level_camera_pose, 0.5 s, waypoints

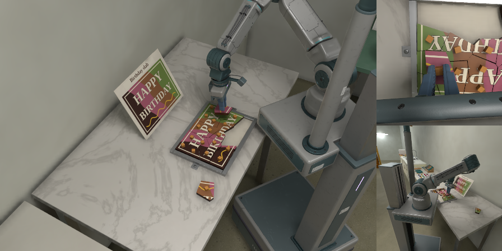R 133 1042 1078, 13 99 -4, -36 1 -93, 12. Base. Camera 1124, 0 73 68, 100 0 0
R533760520513599496464501407012 B500500500

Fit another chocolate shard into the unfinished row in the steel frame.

R539765489513599496464501407011 B500500501
